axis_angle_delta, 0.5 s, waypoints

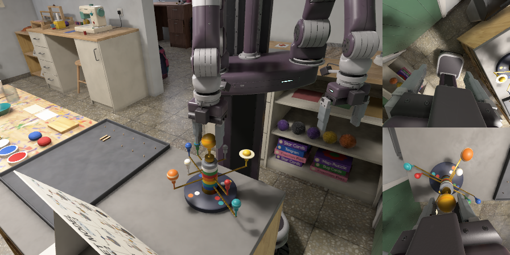R 387 -266 209, 0 1 -100, -57 -82 -1, 54. L 396 119 218, 0 0 -100, 0 -100 0, 94. Base. Camera 990 -377 621, -85 9 -51, 14 99 -6

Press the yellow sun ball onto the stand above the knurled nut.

right position: 0.0 0.1 2.3; rotation: -0.85 0.53 0.01 0.6; gripper: 9.3
left position: 0.0 0.0 0.0; rotation: -0.45 -0.89 0.01 0.1
base: 0.0 0.0 0.0
